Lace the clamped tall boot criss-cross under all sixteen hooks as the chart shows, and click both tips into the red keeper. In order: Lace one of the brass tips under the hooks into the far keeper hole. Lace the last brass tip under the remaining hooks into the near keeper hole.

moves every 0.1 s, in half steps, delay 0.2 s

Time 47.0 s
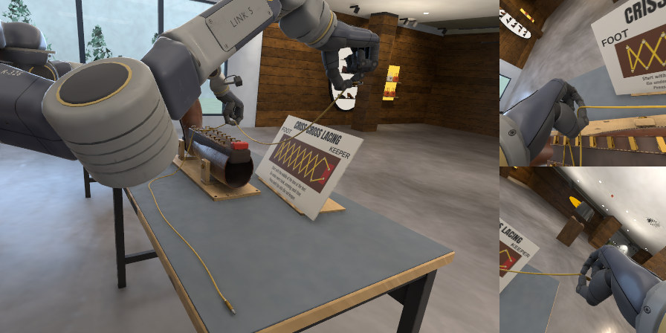C516 R551500398543587525575450543000t517538606i519553608m507545563r490543556l478542551e472510318 L489547539500600500437500422000t517460606i520451607m506455563r490457556l478458551e394511513

hold
hold
hold
hold
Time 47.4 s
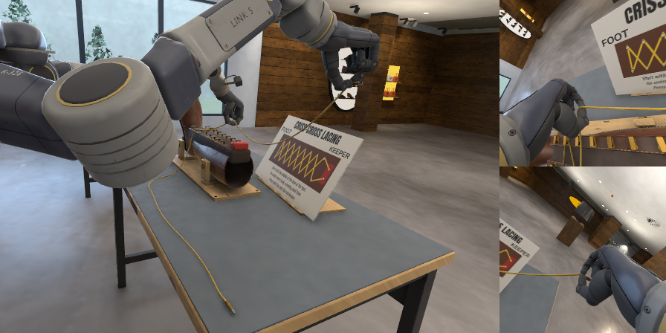C516 R551500398543587525575450543000t517538606i519553608m507545563r490543556l478542551e472510318 L489547539500600500437500422000t517460606i520451607m506455563r490457556l478458551e394511513

hold
hold
hold
hold
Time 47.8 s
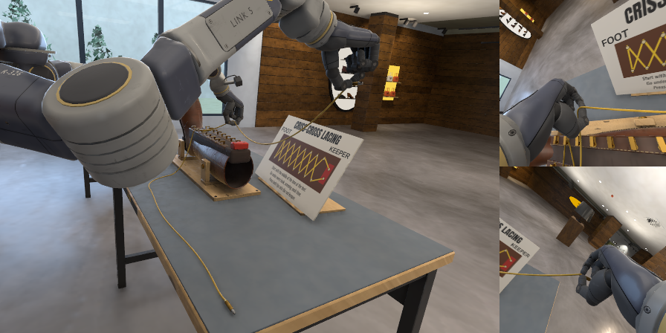C516 R551500398543587525575450543000t517538606i519553608m507545563r490543556l478542551e472510318 L489547539500600500437500422000t517460606i520451607m506455563r490457556l478458551e394511513

hold
hold
hold
hold
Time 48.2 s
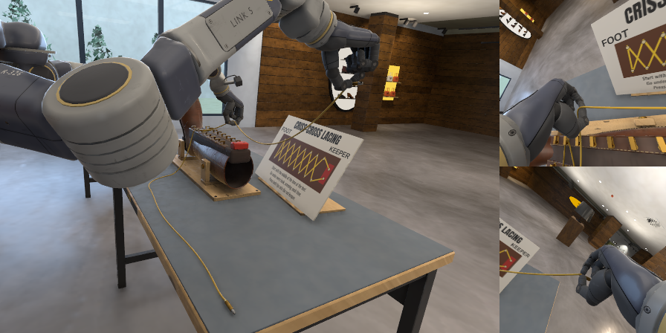C516 R551500398543587525575450543000t517538606i519553608m507545563r490543556l478542551e472510318 L489547539500600500437500422000t517460606i520451607m506455563r490457556l478458551e394511513

hold
hold
hold
hold
